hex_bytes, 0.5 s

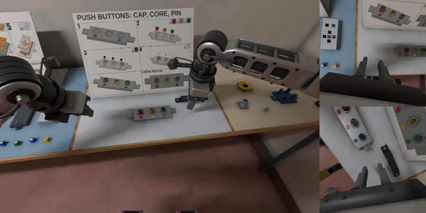R 106 385 345, -7 99 8, 13 -7 99, 30. L -226 346 268, 3 91 41, 100 0 -8, 31. Base. Head 0 50. Camera 446, 0 77 64, 100 0 0

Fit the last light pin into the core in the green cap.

7038088C38D169957ABA8800800800800800800B83800800800800800
